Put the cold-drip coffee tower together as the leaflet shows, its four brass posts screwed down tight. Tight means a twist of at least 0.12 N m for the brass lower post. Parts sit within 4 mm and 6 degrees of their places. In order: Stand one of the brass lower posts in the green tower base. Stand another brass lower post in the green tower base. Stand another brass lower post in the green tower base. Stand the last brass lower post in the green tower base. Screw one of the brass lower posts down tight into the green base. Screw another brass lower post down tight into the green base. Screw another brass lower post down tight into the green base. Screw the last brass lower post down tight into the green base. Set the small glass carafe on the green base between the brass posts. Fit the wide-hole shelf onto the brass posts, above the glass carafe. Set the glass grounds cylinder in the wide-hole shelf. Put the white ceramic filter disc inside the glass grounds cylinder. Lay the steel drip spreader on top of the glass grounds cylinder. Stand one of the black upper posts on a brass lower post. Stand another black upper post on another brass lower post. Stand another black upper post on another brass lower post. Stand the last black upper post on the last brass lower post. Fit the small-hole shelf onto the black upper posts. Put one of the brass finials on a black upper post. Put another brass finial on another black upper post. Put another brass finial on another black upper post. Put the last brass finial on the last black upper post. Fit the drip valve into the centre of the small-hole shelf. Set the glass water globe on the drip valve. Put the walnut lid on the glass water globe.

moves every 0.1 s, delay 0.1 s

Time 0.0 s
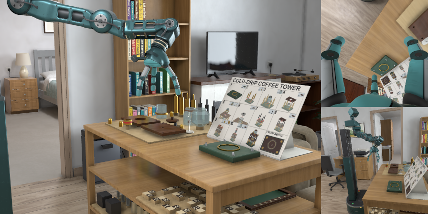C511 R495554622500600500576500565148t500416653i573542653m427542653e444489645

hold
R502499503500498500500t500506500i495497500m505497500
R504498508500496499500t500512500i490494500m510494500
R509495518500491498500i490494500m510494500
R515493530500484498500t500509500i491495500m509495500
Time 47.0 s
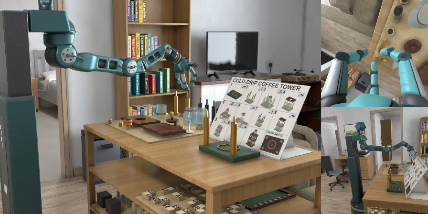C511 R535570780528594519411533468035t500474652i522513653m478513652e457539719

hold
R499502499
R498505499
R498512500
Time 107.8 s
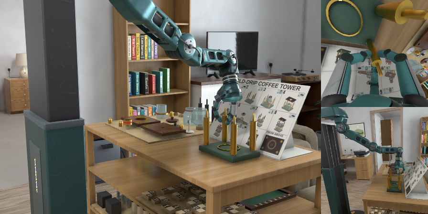C511 R564587642494596527477472593019t500482652i515509652m484509652e516512599

R498499501500561501500
R499499502500562501500
R499499502500562500500
R499499502501561500500
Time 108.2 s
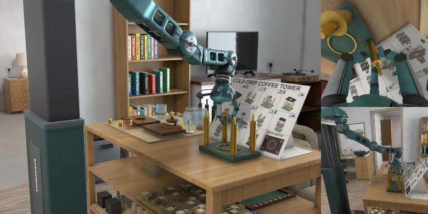C511 R563587642519596519565473571019t500482652i515509652m484509652e517510600

R500499502501561500500
R501499502501562500500
R501499503501562500500
R502499502501562500500
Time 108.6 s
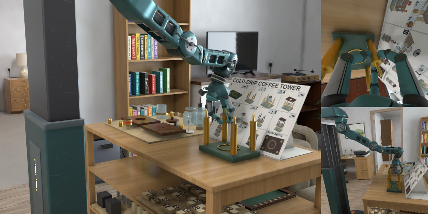C511 R563587642528596497596472496019t500482652i515509652m484509652e517510600

R502499502501562500500
R502499502501562499500
R503500501501562499500
R503499500501562499500
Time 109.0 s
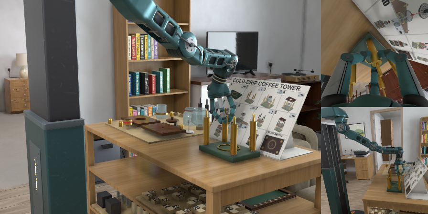C511 R563587642518596479566472430019t500482652i515509652m484509652e517511599

R503499500501562499500
R503500500500560499500
R502500499500550499500
R502499499500536499500t500509496i489493494m510493495
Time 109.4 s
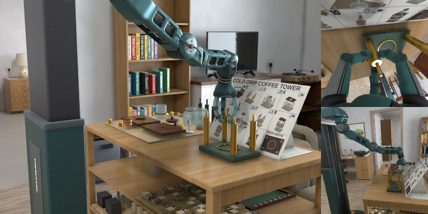C511 R564587642494596472484472405019t500482652i515509652m484509652e516512599

R501499499500519499500t500503498i496498498m504498498
R500499499500505499500t500499500i501500500m499500500
R499500500500489499500t500499500i501501500
R499500500500475499500t500498500i502501500m499501500
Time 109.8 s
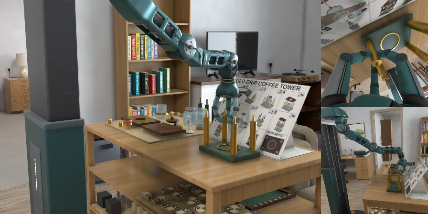C511 R564587642492596473473472408023t500480652i517510652m483510652e516513598

R498500499500458500500t500498500i502501500m498501500
R498500499500446500500t500495500i505503500m495503500
R498500499500440500500t500495500
R499500499501439500500t500495500
